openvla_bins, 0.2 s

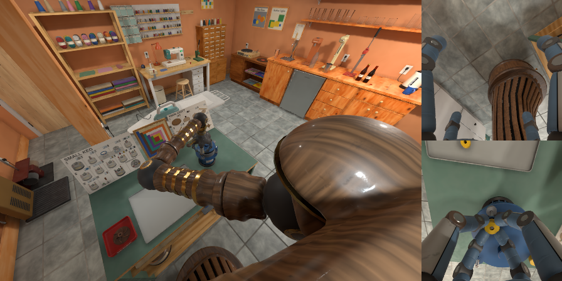R -60 75 1016, 0 70 72, -2 -72 70, 20, tips 0 -20 179, 20 0 178, 0 20 179, -20 0 178. L -465 929 386, -1 70 72, -76 -47 45, 195, tips 0 110 179, 110 0 179, 0 -110 179, -110 0 179. Base. Head -36 46. Camera 1791, 0 -70 -72

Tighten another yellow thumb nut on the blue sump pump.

129 128 128 128 181 183 8 128 128 128 128 128 128 128 128 128 128 128 128 128 128 128 128 128 128 255 128 128 128 128 128 128 128 128 128 128 128 128 128 128 128 128 128
